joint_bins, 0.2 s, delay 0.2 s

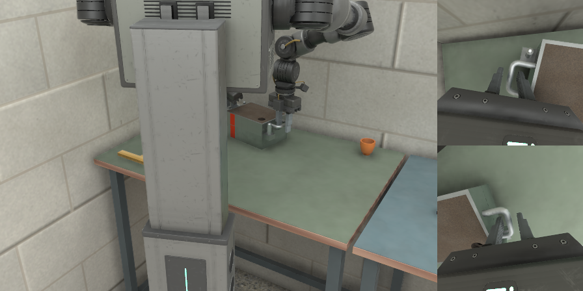R joints 76 24 -110 92 -64 -14 12, 484 -188 79, 1 0 -100, -57 -82 -1, 30. L joints 78 -4 -124 62 -45 -21 -60, 643 30 83, 46 -2 -89, -57 -78 -27, 30. Torso joints 920. Base. Camera -1040 -275 732, 88 19 -43, 20 -98 -2

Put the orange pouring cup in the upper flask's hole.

128 128 128 126 129 129 126 69 128 128 128 127 128 128 128 69 128 128 128 128
